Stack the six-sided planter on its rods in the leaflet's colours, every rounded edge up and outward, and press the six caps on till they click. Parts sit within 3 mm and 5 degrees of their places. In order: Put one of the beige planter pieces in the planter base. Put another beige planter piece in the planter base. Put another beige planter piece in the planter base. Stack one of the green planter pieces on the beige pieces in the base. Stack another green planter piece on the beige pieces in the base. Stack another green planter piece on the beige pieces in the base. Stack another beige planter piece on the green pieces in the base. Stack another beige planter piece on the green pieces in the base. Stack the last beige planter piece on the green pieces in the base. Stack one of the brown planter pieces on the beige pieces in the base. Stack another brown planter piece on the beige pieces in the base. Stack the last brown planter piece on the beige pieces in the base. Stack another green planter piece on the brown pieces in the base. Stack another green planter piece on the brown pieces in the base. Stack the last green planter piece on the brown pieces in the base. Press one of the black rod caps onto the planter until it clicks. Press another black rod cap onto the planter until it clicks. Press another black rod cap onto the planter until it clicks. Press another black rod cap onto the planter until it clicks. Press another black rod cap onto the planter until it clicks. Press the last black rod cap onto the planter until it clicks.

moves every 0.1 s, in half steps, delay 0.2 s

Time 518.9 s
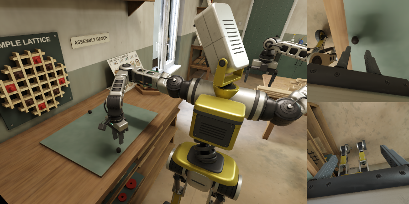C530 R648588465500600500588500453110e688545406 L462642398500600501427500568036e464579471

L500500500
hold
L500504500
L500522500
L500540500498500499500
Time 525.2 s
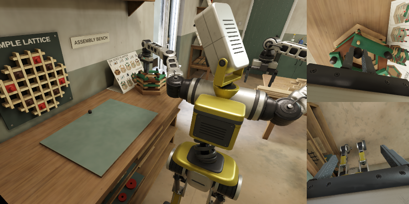C530 R648588465500600500588500453110e688545406 L487612568500600500432500573021e526566508

L492532491
L497522498
L498516499
L498514499
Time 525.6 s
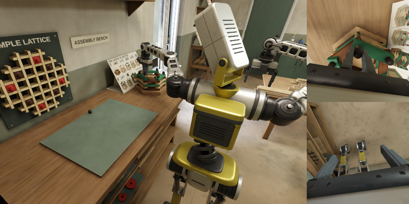C530 R648588465500600500588500453110e688545406 L486617566500600500432500573021e528568508

L500514500
L500512500
L500508500
hold
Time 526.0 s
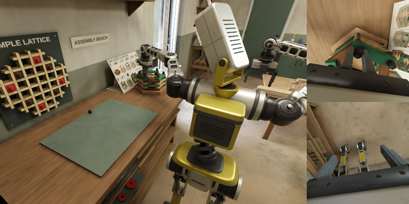C530 R648588465500600500588500453110e688545406 L485620566500600500432500573021e529570509

hold
L498500499
hold
L498506499
L498512499
L498516499
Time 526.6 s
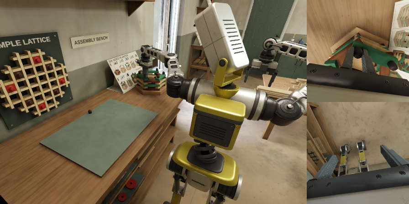C530 R648588465500600500588500453110e688545406 L486621566500600500432500573021e529571509

L498518499
hold
hold
hold
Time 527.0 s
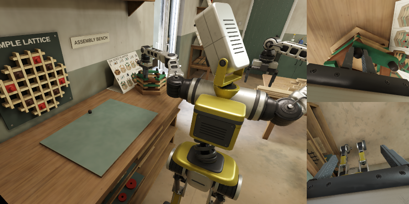C530 R649588465500600500588500453110e688545406 L486622566500600501432499573021e530571509

L498506499
L498496499
hold
L498494499
hold
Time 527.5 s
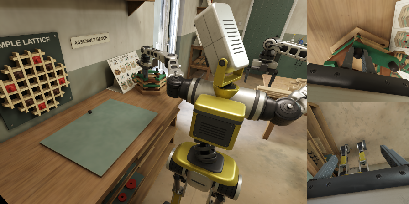C530 R648588465500600500588500453110e688545406 L486622566500600500432500573021e530571509

hold
L498498499500500500515
L498500499
hold
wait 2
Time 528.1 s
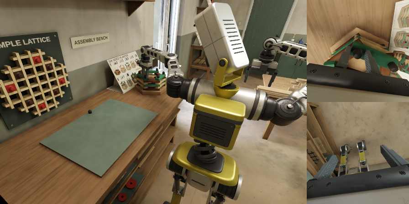C530 R648588465500600500588500453110e688545406 L485622566500600500431500573036e529571509

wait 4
L502502501
hold
hold
hold
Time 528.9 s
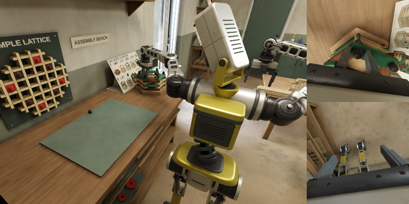C530 R648588465500600500588500453110e688545406 L485622566500600500432500573036e529571509

L500470500
L493442492
L466444466
L435466437500498500500
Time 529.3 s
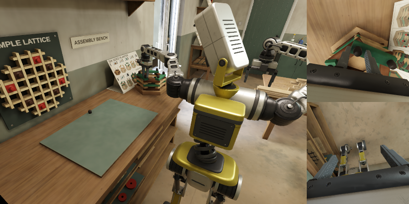C530 R648588465500600500588500453110e688545406 L485618566500600500432500573036e529570509

L419494422
L416516416500498500500
L414530415
L412534414499498502500
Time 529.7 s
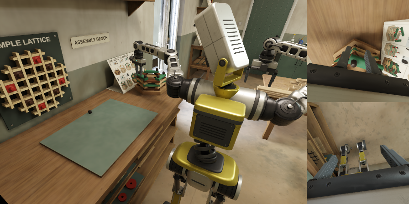C530 R648588465500600500588500453110e688545406 L471613552500600500431500572036e528565508

L414534415
L414534415500498500500
L414536415500498500500
L414536415499498502500
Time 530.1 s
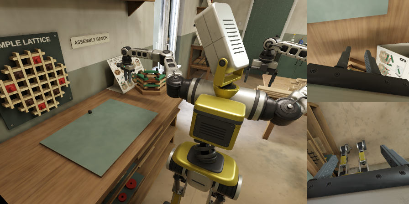C530 R648588465500600500588500453110e688545406 L452620533500600500430500571036e521566507

L414534418499498502500
L414534418500498500500
L414534415500498500500
L414534415500496500500
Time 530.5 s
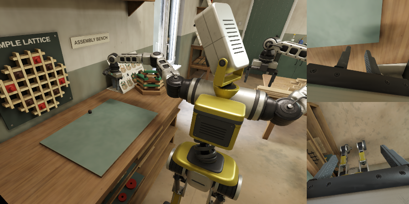C530 R648588465500600500588500453110e688545406 L433628514500600500429500570036e507569505

L416534416
L416536416
L416534419500498503500
L422530424
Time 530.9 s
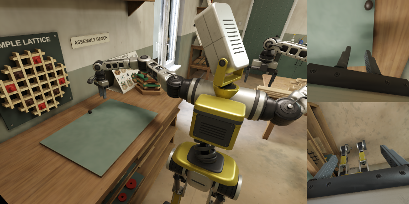C530 R648588465500600500588500453110e688545406 L414636495501600500428501569036e488573497

L440524440
L458518460500498500500
L479508481
L495502494
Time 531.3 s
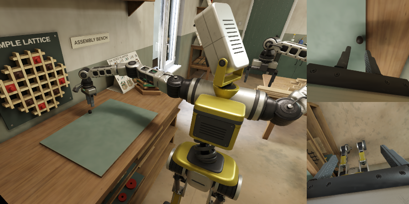C530 R648588465500600500588500453110e688545406 L399642480500600500427500568036e472578483

hold
hold
L498520503
L498540503
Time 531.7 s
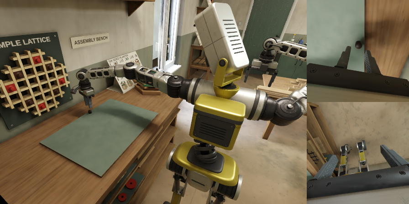C530 R648588465500600500588500453110e688545406 L398642479500600500426500568036e469579479

L497546500
L498542499
L499532502502500501500
L499524502
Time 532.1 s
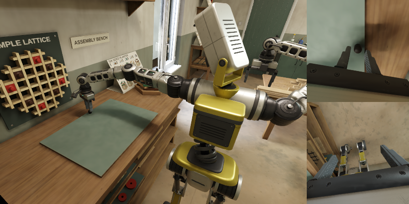C530 R648588465500600500588500453110e688545406 L397651479500600500426500568036e468581477

L500512500
hold
hold
L502500501500500500476
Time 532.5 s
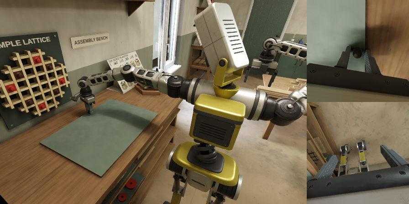C530 R648588465500600500588500453110e688545406 L397655479500600500426500568036e467582476

hold
L500500500
hold
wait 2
L500472500
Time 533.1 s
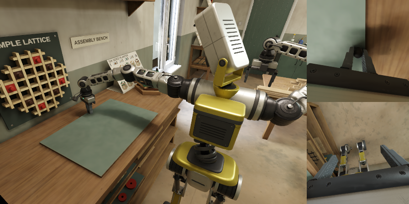C530 R648588465500600500588500453110e688545406 L397655479500600500426500568021e467581476

L504442505
L520424526500502500500
L540420549500504500500
L557434570500510500500
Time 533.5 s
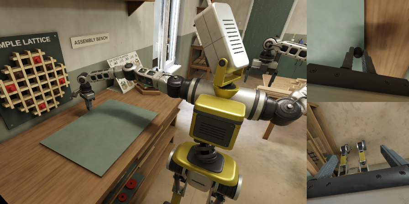C530 R648588465500600500588500453110e688545406 L398647480500600500426500568021e469580478

L568452581498516499500
L572462587498522499500
L574464588498526499500
L574464588500528500500
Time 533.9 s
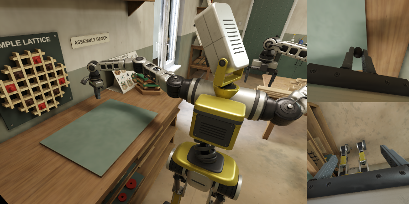C530 R648588465500600500588500453110e688545406 L411633496500600500433499574021e481574491

L574464588500528500500
L574464588500528500500
L571464588500530500500
L571464588500528497500
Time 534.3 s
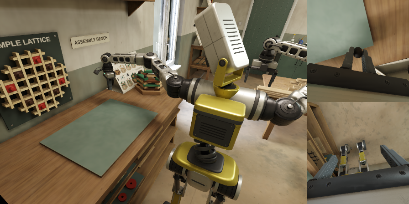C530 R648588465500600500588500453110e688545406 L427625516499600500450500587021e497569501

L571464588500526497500
L570466585500524500500
L565468579500520500500
L552474561501514498500
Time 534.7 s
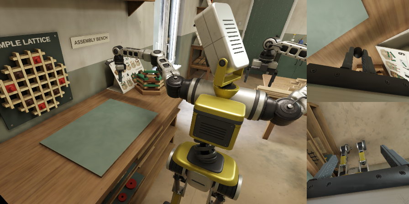C530 R648588465500600500588500453110e688545406 L443617535500600500470500595021e507566504

L534482541501508498500
L518492522
L505498506500502500500
hold
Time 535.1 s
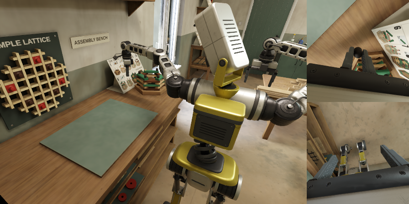C530 R648588465500600500588500453110e688545406 L453612547500600500479500598021e511564505

hold
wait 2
B502500500
B510500500
B522500501
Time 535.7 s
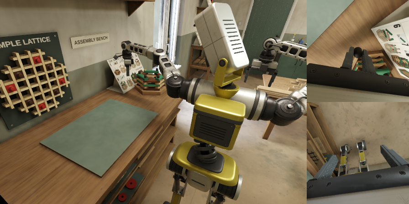C530 R648588465500600500588500453110e688545406 L453612548500600500479500598021e511564505

B534500501
B544500501
B553500501
B559500502
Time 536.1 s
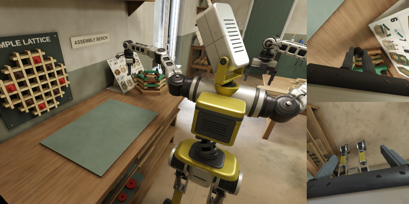C530 R652588472500600500588500453110e692545413 L457612555500600500479500598021e515564513

B562500502
B564500502
B563500502
B561500502
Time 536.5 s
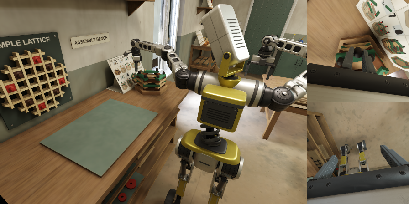C530 R664588495500600500589500454110e704545436 L468612577500600500479500598021e526564535

B556500501
B549500501
B541500501
B531500501
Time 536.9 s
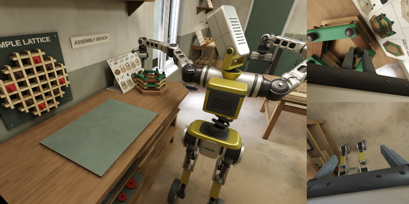C530 R676588520500600500589500454110e716545461 L480612600500600500478500598021e538564558

B520500501
hold
hold
hold
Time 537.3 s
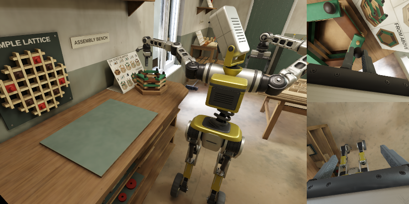C530 R683588533500600500589500454110e723545474 L486612613500600499478500598021e544564571

hold
hold
hold
L500500500
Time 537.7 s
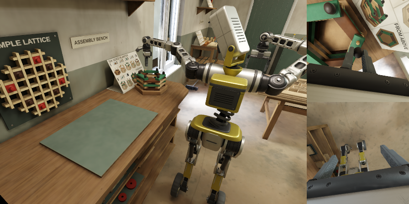C530 R682588533500600500589500454110e723545474 L486612612500600500478500598021e544564571

hold
hold
hold
L494514495
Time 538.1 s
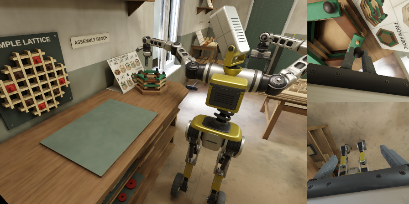C530 R682588533500600500589500454110e723545474 L486612613500600500478500598021e544564571

L489528491
L489530494
L497524497
L500518500
